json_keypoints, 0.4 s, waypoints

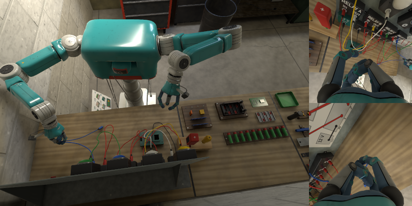R 559 -286 1029, 48 0 -88, -88 -1 -48, 0, tips 0 22 80, 5 0 121, 0 -8 98, -6 0 122. L 424 249 1194, 58 -18 -80, 76 -24 60, 0, tips 0 -22 80, 15 0 123, 0 8 98, -15 0 123. Base. Camera 712 187 1860, -42 1 -91, 0 100 1
{"right": {"points": [501.4, -286.8, 1134.5, 567.4, -286.2, 1033.7, 549.8, -286.5, 1024.2], "thumb": [0.0, 22.1, 79.9], "index": [4.7, 0.0, 121.1], "middle": [0.0, -7.5, 98.0], "ring": [-5.9, 0.0, 121.8]}, "left": {"points": [354.8, 270.3, 1290.0, 431.6, 246.8, 1200.3, 416.4, 251.6, 1188.2], "thumb": [0.0, -22.1, 79.9], "index": [15.1, 0.0, 122.9], "middle": [0.0, 7.6, 97.6], "ring": [-15.2, 0.0, 122.7]}, "base": [0.0, 0.0, 0.000]}

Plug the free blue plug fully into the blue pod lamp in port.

{"right": {"points": [507.0, -284.1, 1101.1, 576.0, -286.1, 1002.4, 558.7, -285.6, 992.4], "thumb": [0.0, 23.9, 84.5], "index": [2.5, 0.0, 119.8], "middle": [0.0, -16.6, 86.8], "ring": [-2.6, 0.0, 119.9]}, "left": {"points": [354.1, 269.6, 1289.8, 430.9, 246.6, 1199.9, 415.6, 251.3, 1187.9], "thumb": [0.0, -23.4, 85.1], "index": [15.0, 0.0, 123.0], "middle": [0.0, 17.3, 87.1], "ring": [-15.0, 0.0, 122.7]}, "base": [0.1, 0.0, 0.000]}
